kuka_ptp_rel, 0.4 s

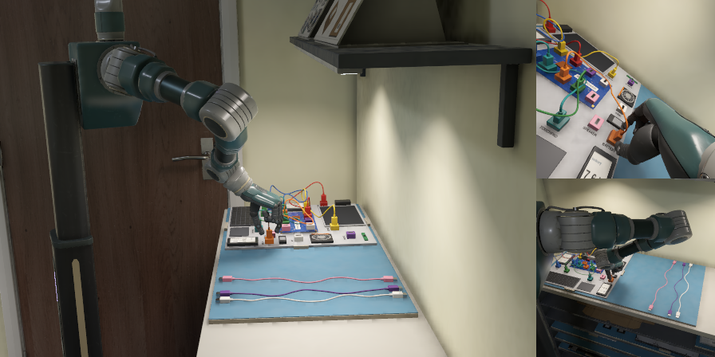R joints 67 63 -120 127 2 -71 119, 397 -216 60, 8 3 -100, 94 -33 7, 14, tips 15 26 125, 15 67 125, 6 43 70, -10 41 64, -21 39 58. Torso joints 855. Camera -222 -1780 593, 36 91 -23, 93 -37 -3

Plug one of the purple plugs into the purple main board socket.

PTP_REL {A1 3.56, A2 1.90, A3 2.27, A4 4.75, A5 6.21, A6 -5.41, A7 -3.01}
GRIP(13.6)
SET_middle({middle_x 0.3, middle_y -0.4, middle_z 2.0})
SET_ring({ring_x 0.5, ring_y -0.7, ring_z 1.6})
SET_little({little_x -0.5, little_y 0.1, little_z 1.3})
